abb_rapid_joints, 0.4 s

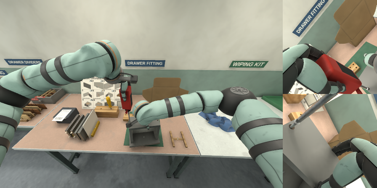R joints 95 33 -87 108 85 -104 121, 466 -12 193, 2 -21 -98, 99 13 -1, 74, tips 9 -3 105, 18 83 106, 4 84 105. L joints 93 54 -53 117 113 -118 115, 450 80 389, -1 -3 -100, -99 11 1, 35, tips 13 -11 105, 18 -59 105, 4 -59 105. Torso joints 290. Base. Camera 123 4 631, 81 3 -59, 3 -100 0
T_ROB_R: MoveAbsJ [94.8,32.9,-87.3,107.6,85.3,-103.8,120.7], vmax, fine, tool0;
T_ROB_R: g_MoveTo 74.3;
T_ROB_R: Set_thumb [9.1,-3.5,104.6];
T_ROB_R: Set_index [17.6,83.0,105.5];
T_ROB_R: Set_middle [3.8,83.7,105.4];
T_ROB_L: MoveAbsJ [93.4,53.8,-52.8,117.0,112.6,-117.9,114.5], vmax, fine, tool0;
T_ROB_L: g_MoveTo 35.3;
T_ROB_L: Set_thumb [13.5,-11.3,104.5];
T_ROB_L: Set_index [17.8,-58.8,105.4];
T_ROB_L: Set_middle [4.2,-59.5,105.3];
Set_torso [289.8];
Set_base [0.0,0.0,0.0];

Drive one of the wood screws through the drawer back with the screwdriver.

T_ROB_R: MoveAbsJ [94.0,32.7,-87.8,107.3,84.4,-103.5,120.6], vmax, fine, tool0;
T_ROB_R: g_MoveTo 59.0;
T_ROB_R: Set_thumb [16.0,48.6,97.0];
T_ROB_R: Set_index [17.1,48.4,104.6];
T_ROB_R: Set_middle [3.7,64.7,104.4];
T_ROB_L: MoveAbsJ [93.0,53.6,-53.0,116.9,112.1,-117.7,114.4], vmax, fine, tool0;
T_ROB_L: g_MoveTo 20.3;
T_ROB_L: Set_thumb [18.0,-58.5,84.3];
T_ROB_L: Set_index [16.6,-27.7,91.3];
T_ROB_L: Set_middle [4.4,-43.1,98.9];
